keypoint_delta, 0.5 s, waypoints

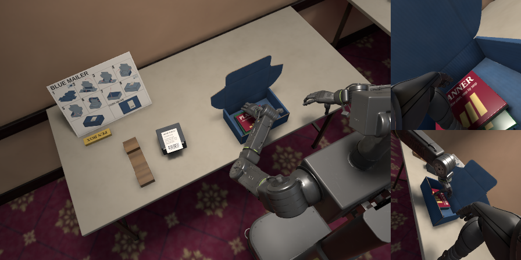R 432 1181 760, -15 99 8, -87 -17 47, 81, tips 12 -11 103, 18 90 104, 3 90 105, -11 91 102, -23 88 86. L 176 1302 808, -2 100 4, 45 4 -89, 81, tips 13 21 97, 18 -99 99, 4 -100 99, -10 -100 96, -23 -95 80. Base. Camera 2112, -8 87 49, 100 9 0

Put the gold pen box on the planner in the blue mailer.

R500500500t500500500i500500500m500500500r500500500l500500500 L470426446477513545480473540t500501500i500500500m500499500r499500500l500498498 B500500500
